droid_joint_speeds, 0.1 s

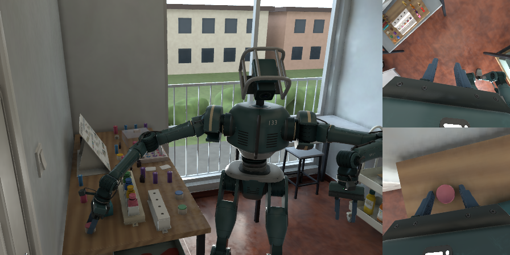R joints 49 68 -62 58 -118 56 55, 479 -669 24, 23 -37 -90, -86 -52 -1, 60. L joints 95 71 -93 117 80 -83 27, 445 324 197, 26 5 -97, -32 -94 -13, 40. Torso joints 367. Base. Camera 1503 -15 853, -93 -20 -32, -21 98 1

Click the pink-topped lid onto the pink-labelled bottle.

[0.00, 0.00, 0.00, 0.00, 0.00, 0.00, 0.00, 0.77, 0.00, 0.00, 0.00, 0.00, 0.00, 0.00, 0.00, 0.63, 0.000, 0.000, 0.000, 0.00]
